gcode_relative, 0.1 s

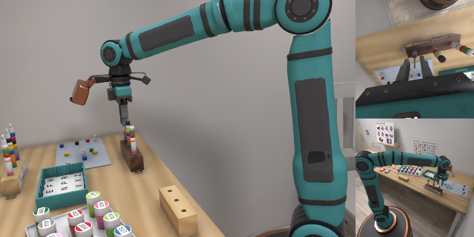R 336 -539 120, 0 0 -100, 32 95 0, 27. Base. Camera 796 363 379, -58 -77 -25, -79 62 -6

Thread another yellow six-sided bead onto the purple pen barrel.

G91 G1 X3.2 Y-3.2 Z18.4 A-0.1 B0.0 C-1.0 S26.9
